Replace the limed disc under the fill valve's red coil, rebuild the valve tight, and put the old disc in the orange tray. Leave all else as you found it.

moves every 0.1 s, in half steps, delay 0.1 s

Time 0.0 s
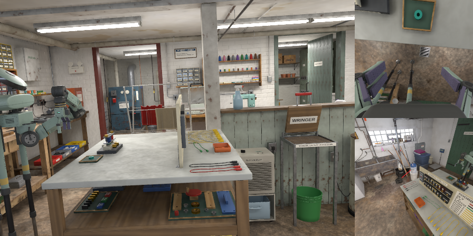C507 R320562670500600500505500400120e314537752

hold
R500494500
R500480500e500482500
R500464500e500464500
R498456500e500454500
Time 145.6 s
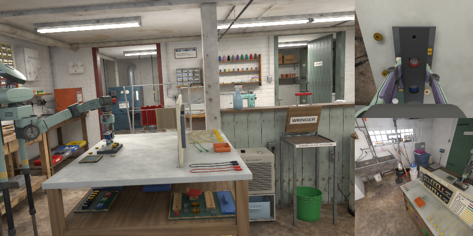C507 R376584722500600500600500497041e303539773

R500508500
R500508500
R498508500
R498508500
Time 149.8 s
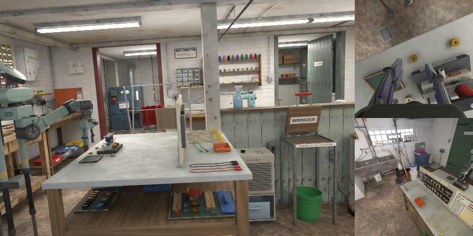C507 R346590706500600500536500593054e293532779

R500538500
R500518500
hold
hold
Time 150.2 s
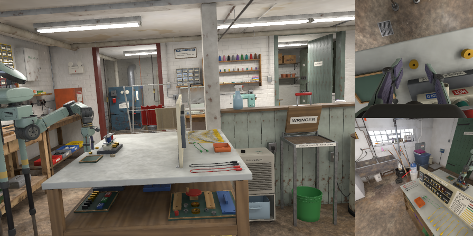C507 R346599706500600500523500597054e294535779

hold
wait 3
R500508500500500500482
R500514500
R500518500
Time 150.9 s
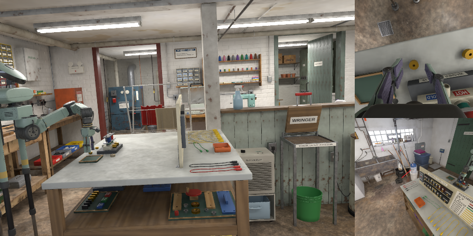C507 R346600706500600500524500597052e294535779

R500516500
R500510500
hold
hold
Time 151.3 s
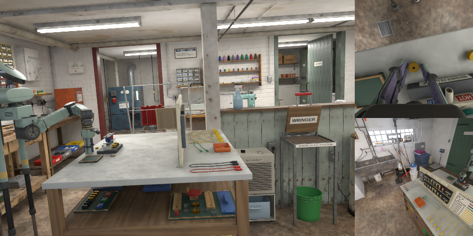C507 R346603706500600500524500597036e294536779

hold
hold
hold
hold
R500500500500500500482
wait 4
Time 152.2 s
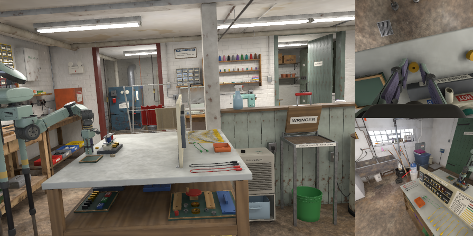C507 R346603706500600500524500597025e294536779

hold
hold
hold
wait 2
R500488500
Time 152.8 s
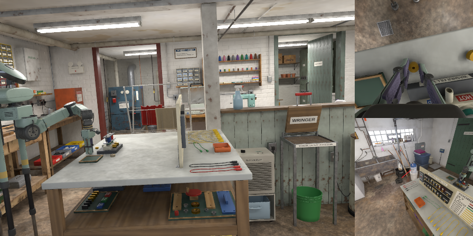C507 R346603706500600500524500597023e294536779

R500474500
R500458500
R500448500e498498500
R500442500e504512501
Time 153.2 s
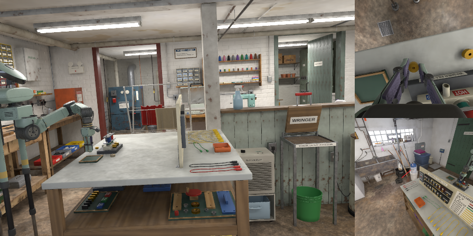C507 R346598706500600500524500597023e293534779

R500442500500498500500e502502500
R504438499500490500500e499480492
R510438499500476500500
R534440499500450500500e513468474
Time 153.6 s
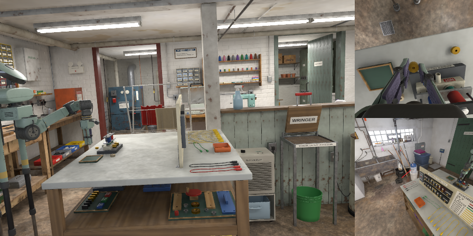C507 R346585706500600500521500598023e293534779

R558446498500426500500e530482468
R576450498500414502500e536476457
R582454497502412500500e535470449
R582456497502412498500e540486450
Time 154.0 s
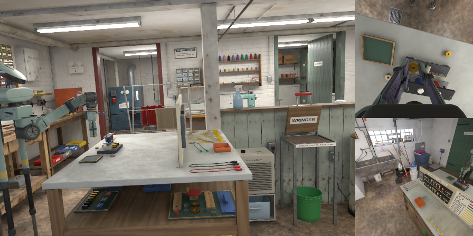C507 R357573706499600499472500596023e298528772

R572466498502414498500e536492455
R556490498500418498500
R538512499502428498500e518502481
R520524499502454498500e514520498
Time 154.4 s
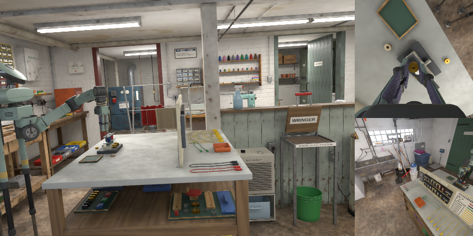C507 R373566705499600500420500561023e306525762

R508526499e511526507
R500518500e505518507
R498506500500500500500
hold
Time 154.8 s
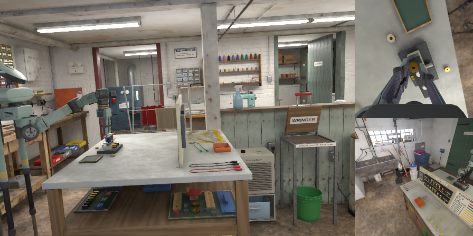C507 R375571705500600500410500543023e308529762

hold
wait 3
R500502500
R500506500
R500510500
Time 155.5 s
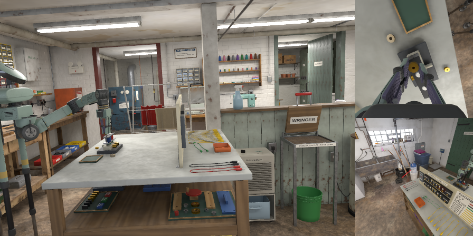C507 R375571705500600500410500543023e308529762

R500510500
R500510500
R500510500
R500508500
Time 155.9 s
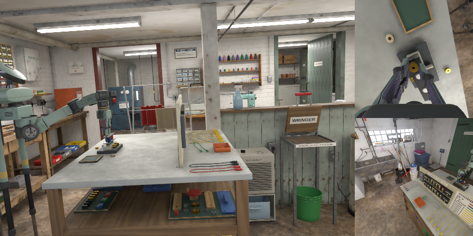C507 R375574705500600500410500543023e308530763

hold
hold
R500500500500512500500
R500500500500524500500
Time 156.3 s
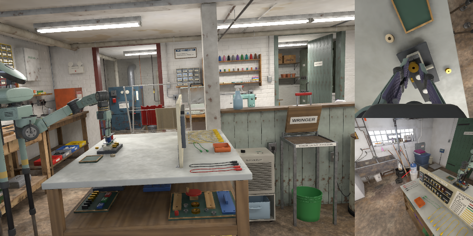C507 R375574705500600500410500544023e308530763

R500500500500542500500
R500500500500562500500
R500500500500584500500
R500500500500600500500
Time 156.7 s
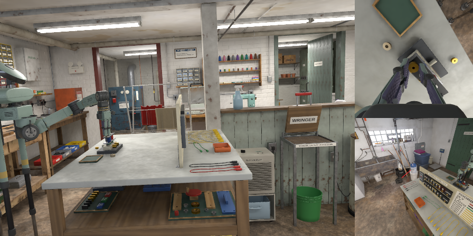C507 R375574705500600500432500573023e309532763

R500500500500608500500
R500500500500610500500
R500500500500608500500e506512499
R500500500500610500500e502500498
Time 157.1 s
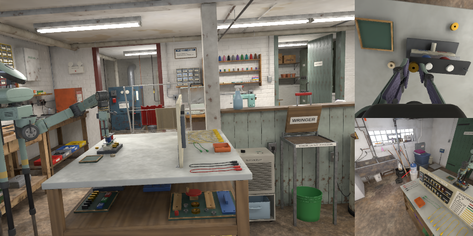C507 R375574705501600500506500600023e311537764

R500500500500608500500
R500500500500610502500e504508499
R500500498500608502500e500494498
R500500498500608500500
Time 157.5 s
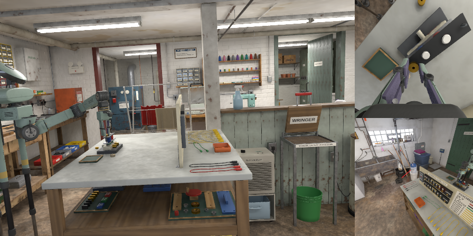C507 R375574705500600500576500565023e311538764

R500500498500610500500
R500500498500610500500e500496498
R500500498500608500500
R500500500500608500500e502504500
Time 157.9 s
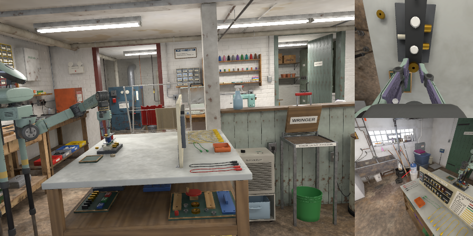C507 R375574705500600500600500491023e311538764

R498500500500610502500e496492501
R498500500500608500500
R498500498500608502500e502508500
R500500498500608502500e500498498
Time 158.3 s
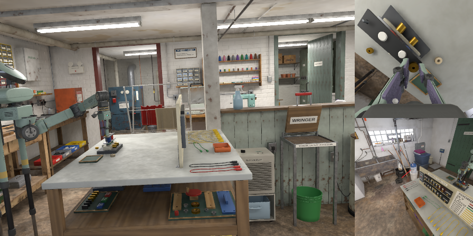C507 R375574705500600500562500421023e311537764

R498500500500610502500e498492498
R498500500500608500500
R498500500500608500500
R498500500500602500500
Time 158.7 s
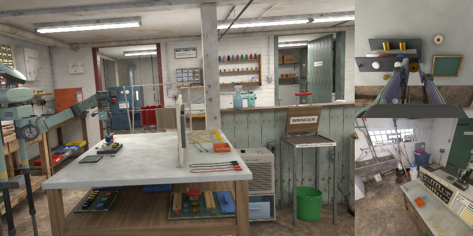C507 R375574705500600500486500401023e311538764

R500500500500566500500
hold
R500500500500504500500
hold
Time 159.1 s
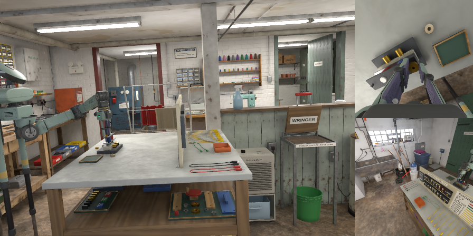C507 R375574705500600500449500414023e312541764

hold
R500500500500494500510
R500500500500482500507
R500500500500444500500
R500500500500404500500
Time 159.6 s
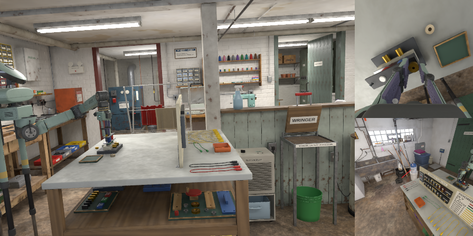C507 R375574705500600500454500411028e312540764

R500500502500386500500
R500500502500384500500
R500500500500380500500e488470498
R500500500500382500500
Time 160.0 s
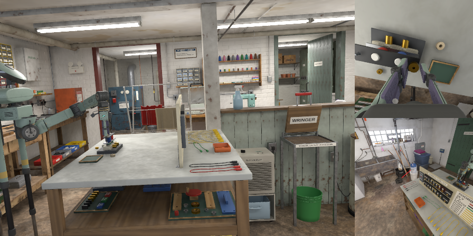C507 R375574705500600500530500405030e311536764

R500498500500380500500
R500498500500382500500
R500500500500382500500
R500500500500384498500e496492501
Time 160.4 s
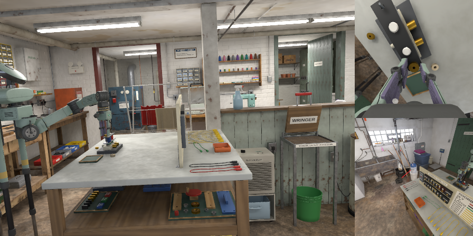C507 R375574705500600500593500463030e308530763

R500500500500380498500
R500500500500380500500e499504504
R500500500500384500500
R500500500500382500500e500504502
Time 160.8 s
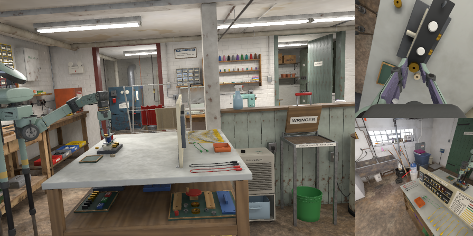C507 R375574705500600500588500547030e307528763

R500498500500380500500e500504502
R500500500500382500500e498500500
R500500500500382500500e500502500
R500500500500382500500
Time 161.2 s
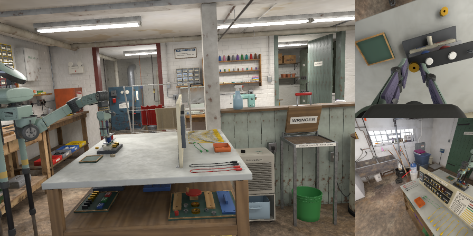C507 R375574705500600500520500598030e307528763

R500500500500382500500e500502502
R500500500500382500500
R500502500500382500500e502504502
R500498500500382500500e502504500
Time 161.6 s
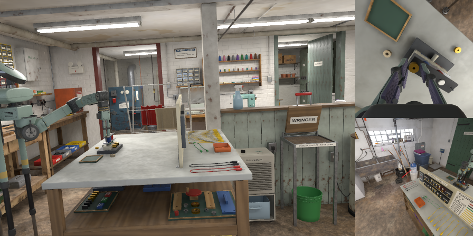C507 R375574705500600500438500578030e307527762

R500500500500380500500e502502500
R500500500500380500500e500500500
R498500500500382500500
R500500500500390500500
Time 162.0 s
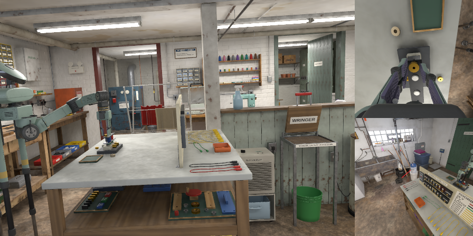C507 R375574705500600500400500502030e307528763

R500498500500432500500
R500500500500474500500
hold
hold
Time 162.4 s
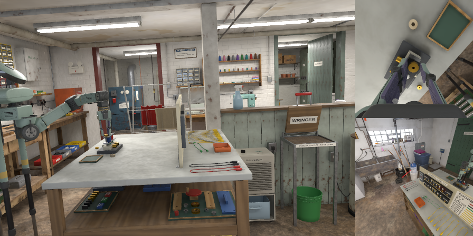C507 R375574705500600500413500452030e306524762

R500500500500502500489
R500500500500506500500
R500500500500514500500
R500500500500528500500
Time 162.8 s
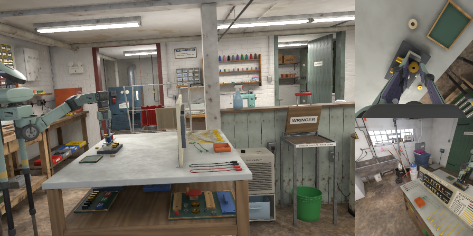C507 R375574705500600500411500454024e306524762

R500500500500560500500e511524505
R500500500500592500500
R500500500500606500500
R500500500500606500500
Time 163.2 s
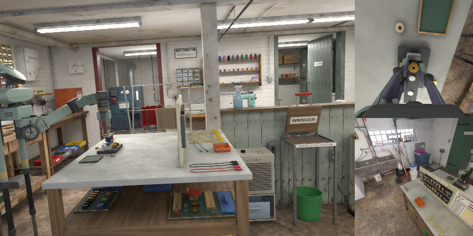C507 R375574705500600500400500503023e307529763

R500500500500610500500
R500500500500610500500
R500500500500606500500
R500500500500610500500
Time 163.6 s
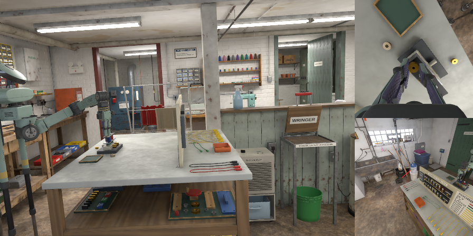C507 R375574705500600500433500574023e309534764

R500500498500608500500
R500500498500610500500e504504499
R500500498500608500500
R500500498500606500500
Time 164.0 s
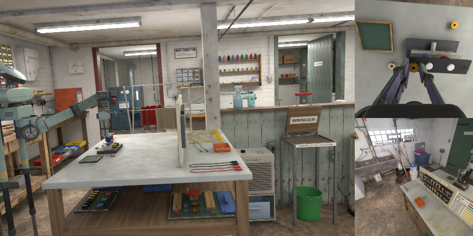C507 R375574705501600500507500600023e311537764

R500500498500608502500e500498498
R500500498500608502500e496490499
R500500498500610500500
R498500498500610500500e504508499
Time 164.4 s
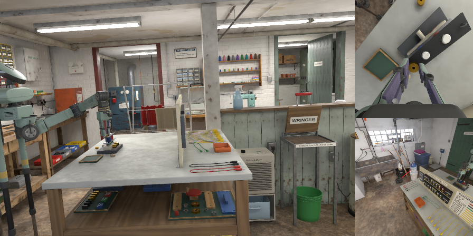C507 R375574705500600500577500564023e311537764

R498500498500608500500e496492501
R498500498500608500500
R498500498500610500500e502504500
R498500498500610502500e498492498
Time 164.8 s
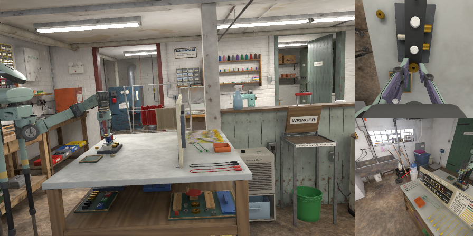C507 R375574705501600500599500489023e311538764

R498500498500608502500
R498500500500608502500
R498500500500610502500e498496500
R498500500500608502500
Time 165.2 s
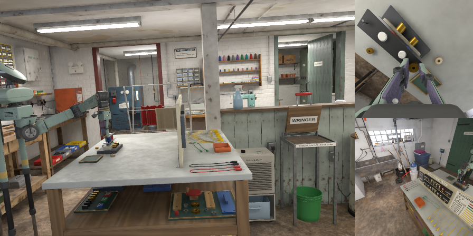C507 R375575705500600500562500421023e312539764

R498500500500610500500e502504500
R498500500500610500500e500498500
R498500500500610500500e496492501
R498500500500600500500
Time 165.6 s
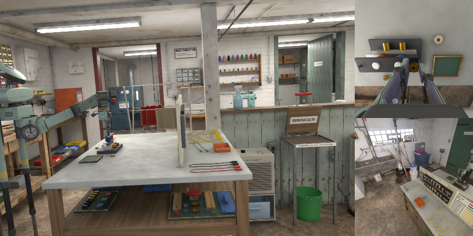C507 R375575705500600500486500401023e311538764

R498500500500566502500
hold
R500500500500504500500
hold
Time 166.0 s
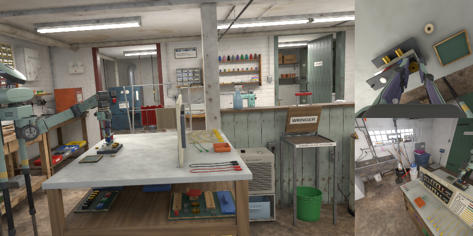C507 R375575705500600500449500414023e312538764

hold
R500500500500492500510
R500500500500480500507
R500500500500444500500
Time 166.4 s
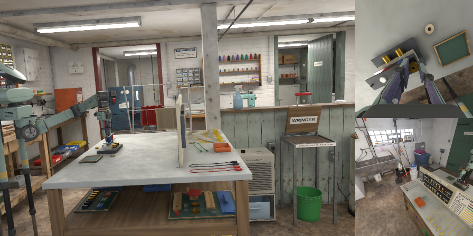C507 R375575705500600500452500412025e312538764

R500500502500404500500
R498498502500386500500
R500498500500382500500
R500500498500384500500e487468496
